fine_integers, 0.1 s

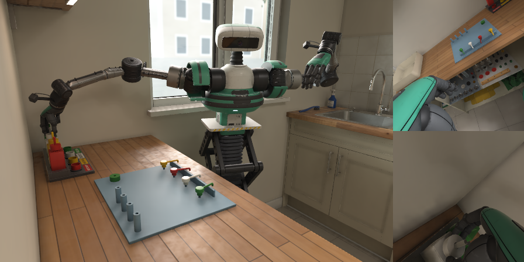R 90 -858 133, 1 -1 -100, -75 -66 0, 33, tips 15 22 124, 24 70 125, 6 70 125, -10 43 56, -22 42 51. L 299 236 337, 0 0 -100, -46 89 0, 96, tips 15 12 123, 21 -106 124, 4 -106 125, -13 -107 122, -28 -104 102. Base. Camera 1295 -510 438, -94 23 -26, 24 97 0
8971,-85794,13255,28585,-12920,128,3270,1524,2219,12442,2386,6975,12539,639,7002,12529,-998,4284,5582,-2166,4153,5073,29859,23571,33737,7477,-30489,20,9600,1507,1200,12308,2108,-10566,12423,400,-10620,12530,-1252,-10690,12154,-2813,-10438,10221,0,0,0

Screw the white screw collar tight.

8983,-85866,13322,29176,-11536,130,3530,1526,2079,12438,2374,7094,12527,639,7126,12511,-1029,4227,5594,-2112,4111,5158,29845,23601,33736,7477,-30490,24,9600,1507,1200,12308,2108,-10566,12423,400,-10620,12530,-1252,-10690,12154,-2813,-10438,10221,-7,-13,2
